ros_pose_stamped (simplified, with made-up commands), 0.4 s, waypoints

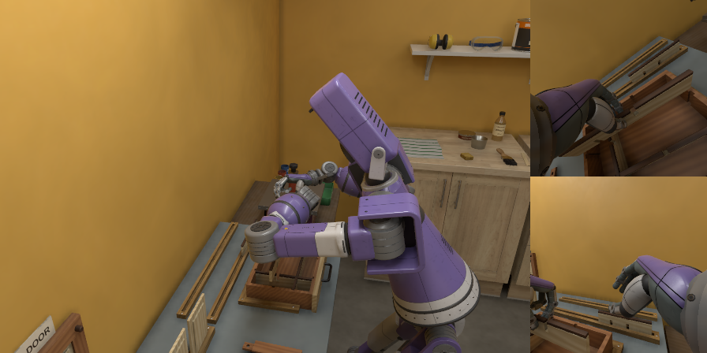R 412 -325 207, 36 70 -61, 86 0 50, 28, tips 15 25 124, 24 68 125, 6 68 125, -10 40 66. L 381 -120 128, -8 0 -100, -100 2 8, 3, tips 16 -38 125, 23 -57 123, 4 -57 124, -10 -40 66. Base. Camera 122 1157 1005, 21 -88 -42, -97 -23 -1
right_pose: {position: {x: 0.4119, y: -0.3246, z: 0.2070}, orientation: {x: -0.563, y: -0.700, z: -0.430, w: 0.088}}
right_gripper: {position: 0.0280}
right_thumb: {thumb_x: 0.0152, thumb_y: 0.0254, thumb_z: 0.1244}
right_index: {index_x: 0.0241, index_y: 0.0683, index_z: 0.1253}
right_middle: {middle_x: 0.0061, middle_y: 0.0684, middle_z: 0.1251}
right_ring: {ring_x: -0.0098, ring_y: 0.0405, ring_z: 0.0659}
left_pose: {position: {x: 0.3809, y: -0.1202, z: 0.1280}, orientation: {x: 0.700, y: -0.713, z: -0.025, w: 0.028}}
left_gripper: {position: 0.0034}
left_thumb: {thumb_x: 0.0163, thumb_y: -0.0382, thumb_z: 0.1249}
left_index: {index_x: 0.0230, index_y: -0.0566, index_z: 0.1230}
left_middle: {middle_x: 0.0045, middle_y: -0.0567, middle_z: 0.1237}
left_ring: {ring_x: -0.0102, ring_y: -0.0405, ring_z: 0.0662}
base: {forward: 0.0000, left: 0.0000, turn_left: 0.000}

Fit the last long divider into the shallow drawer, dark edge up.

right_pose: {position: {x: 0.4118, y: -0.3244, z: 0.2071}, orientation: {x: -0.563, y: -0.700, z: -0.430, w: 0.088}}
right_gripper: {position: 0.0277}
right_thumb: {thumb_x: 0.0153, thumb_y: 0.0259, thumb_z: 0.1243}
right_index: {index_x: 0.0245, index_y: 0.0686, index_z: 0.1258}
right_middle: {middle_x: 0.0067, middle_y: 0.0681, middle_z: 0.1249}
right_ring: {ring_x: -0.0098, ring_y: 0.0405, ring_z: 0.0660}
left_pose: {position: {x: 0.3742, y: -0.1246, z: 0.1165}, orientation: {x: 0.700, y: -0.713, z: -0.029, w: 0.030}}
left_gripper: {position: 0.0000}
left_thumb: {thumb_x: 0.0165, thumb_y: -0.0619, thumb_z: 0.1150}
left_index: {index_x: 0.0214, index_y: -0.0464, index_z: 0.1188}
left_middle: {middle_x: 0.0048, middle_y: -0.0465, middle_z: 0.1186}
left_ring: {ring_x: -0.0102, ring_y: -0.0405, ring_z: 0.0655}
base: {forward: 0.0000, left: -0.0002, turn_left: 0.000}
